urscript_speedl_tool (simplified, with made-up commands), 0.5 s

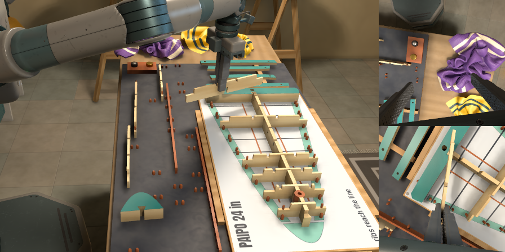R 120 630 1151, -2 100 0, 49 1 -87, 5. L -106 514 1565, 0 100 0, -38 0 92, 128. Base. Camera 1620, 2 56 83, 100 -4 0

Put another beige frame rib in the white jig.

right: speedl(in_tool([0.124, 0.102, 0.020, 0.01, 0.00, 0.62]), a=5)
right: rq_move(255)
left: speedl(in_tool([0.000, 0.000, 0.000, 0.00, 0.00, 0.00]), a=5)
left: rq_move(0)
set_base([0.000, 0.000, 0.000])
